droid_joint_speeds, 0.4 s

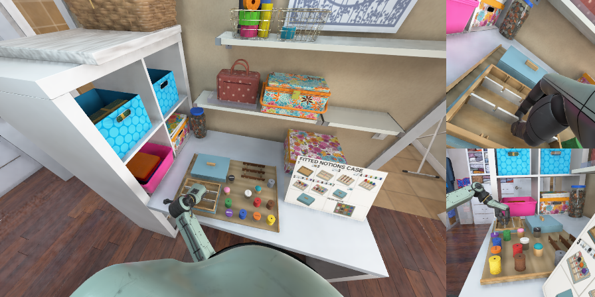R joints -68 -2 108 -35 -80 53, 358 385 47, 12 2 -99, 97 22 12, 0, tips 20 42 148, 22 68 150, 8 53 81, -13 50 72. Torso joints 656. Base. Head 33 46. Camera 98 44 877, 59 37 -72, 54 -84 0

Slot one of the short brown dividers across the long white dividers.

[0.00, 0.01, 0.06, 0.01, -0.05, -0.04, 0.97, -0.001, 0.005, 0.002, -0.001, 0.001, 0.000, 0.000, -0.001, 0.012, 0.000, -0.002, 0.012, 0.000, 0.000, 0.000, 0.000, 0.00, 0.00]
